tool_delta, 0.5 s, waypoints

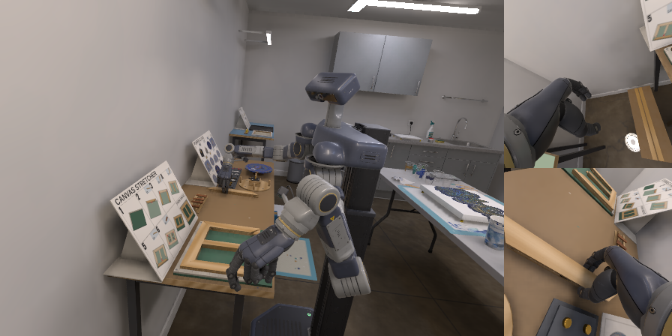R -93 607 1439, -1 100 0, -12 0 -99, 37, tips 15 19 125, 24 71 126, 6 71 125, -10 41 66, -21 39 60. L 41 413 485, -1 100 0, 95 1 32, 58, tips 15 -10 125, 23 -83 125, 7 -83 125, -10 -40 66, -22 -39 59. Base. Camera 626, 3 31 95, 100 -9 0

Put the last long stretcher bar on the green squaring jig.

R500500502500500500482t504538486i498480493m499481492r500500495l501501495 L500500500500500500501t500500500i500500500m500500500r500500500l500500500 B500500500
